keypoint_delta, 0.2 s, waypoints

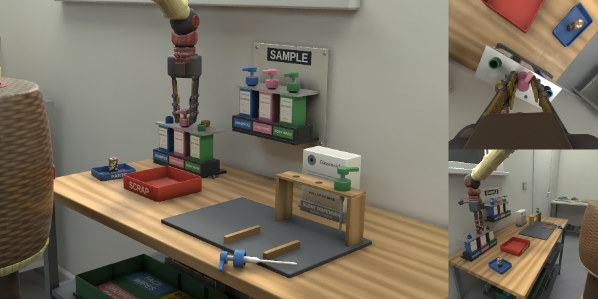R -113 357 1892, 0 100 0, -97 0 25, 33. Base. Camera 517, 0 23 97, 100 -1 0

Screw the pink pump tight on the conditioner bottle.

R500501499512500497486500503 B500500500
